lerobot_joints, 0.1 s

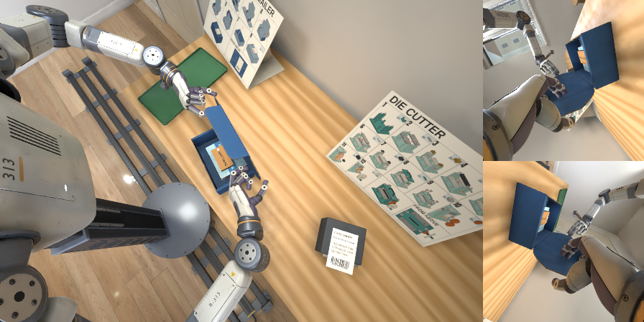R joints 4 45 -22 107 -71 47 30, 490 -142 164, 79 50 -35, -54 84 0, 55, tips 15 12 124, 24 81 125, 6 82 125, -10 40 66, -21 39 60. L joints 13 62 -44 112 -47 25 16, 475 155 165, 83 -43 -35, 46 89 0, 54, tips 15 -12 124, 24 -81 126, 6 -81 126, -10 -40 66, -21 -39 59. Torso joints 800. Base. Camera 429 -281 798, 7 31 -95, 90 -42 -7
{"right_j1.pos": 3.8, "right_j2.pos": 44.7, "right_j3.pos": -21.7, "right_j4.pos": 106.8, "right_j5.pos": -70.6, "right_j6.pos": 46.7, "right_j7.pos": 29.6, "right_grip.pos": 57, "right_thumb_x.pos": 14.8, "right_thumb_y.pos": 11.9, "right_thumb_z.pos": 124.1, "right_index_x.pos": 23.5, "right_index_y.pos": 81.2, "right_index_z.pos": 124.9, "right_middle_x.pos": 6.1, "right_middle_y.pos": 81.8, "right_middle_z.pos": 125.2, "right_ring_x.pos": -9.9, "right_ring_y.pos": 40.5, "right_ring_z.pos": 66.3, "right_little_x.pos": -21.0, "right_little_y.pos": 39.1, "right_little_z.pos": 59.6, "left_j1.pos": 12.7, "left_j2.pos": 61.6, "left_j3.pos": -44.0, "left_j4.pos": 111.9, "left_j5.pos": -47.5, "left_j6.pos": 24.7, "left_j7.pos": 15.7, "left_grip.pos": 56, "left_thumb_x.pos": 14.7, "left_thumb_y.pos": -12.3, "left_thumb_z.pos": 124.3, "left_index_x.pos": 24.1, "left_index_y.pos": -81.2, "left_index_z.pos": 125.6, "left_middle_x.pos": 6.1, "left_middle_y.pos": -81.4, "left_middle_z.pos": 125.6, "left_ring_x.pos": -9.7, "left_ring_y.pos": -40.0, "left_ring_z.pos": 65.7, "left_little_x.pos": -21.3, "left_little_y.pos": -39.0, "left_little_z.pos": 59.4, "t1.pos": 800.0, "forward.pos": 0.0, "left.pos": 0.0, "turn_left.pos": 0.0}

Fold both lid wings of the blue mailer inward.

{"right_j1.pos": 5.8, "right_j2.pos": 43.2, "right_j3.pos": -23.7, "right_j4.pos": 106.5, "right_j5.pos": -73.9, "right_j6.pos": 43.5, "right_j7.pos": 32.8, "right_grip.pos": 57, "right_thumb_x.pos": 15.1, "right_thumb_y.pos": 12.6, "right_thumb_z.pos": 124.1, "right_index_x.pos": 23.5, "right_index_y.pos": 80.6, "right_index_z.pos": 124.9, "right_middle_x.pos": 5.8, "right_middle_y.pos": 81.4, "right_middle_z.pos": 125.2, "right_ring_x.pos": -9.9, "right_ring_y.pos": 40.4, "right_ring_z.pos": 65.7, "right_little_x.pos": -21.5, "right_little_y.pos": 39.3, "right_little_z.pos": 59.1, "left_j1.pos": 15.6, "left_j2.pos": 59.7, "left_j3.pos": -46.7, "left_j4.pos": 111.2, "left_j5.pos": -50.1, "left_j6.pos": 21.0, "left_j7.pos": 18.7, "left_grip.pos": 57, "left_thumb_x.pos": 14.6, "left_thumb_y.pos": -11.8, "left_thumb_z.pos": 124.3, "left_index_x.pos": 24.2, "left_index_y.pos": -81.3, "left_index_z.pos": 125.6, "left_middle_x.pos": 6.1, "left_middle_y.pos": -81.5, "left_middle_z.pos": 125.6, "left_ring_x.pos": -9.7, "left_ring_y.pos": -40.0, "left_ring_z.pos": 65.8, "left_little_x.pos": -21.1, "left_little_y.pos": -39.0, "left_little_z.pos": 59.5, "t1.pos": 800.0, "forward.pos": -0.1, "left.pos": 0.0, "turn_left.pos": 0.0}
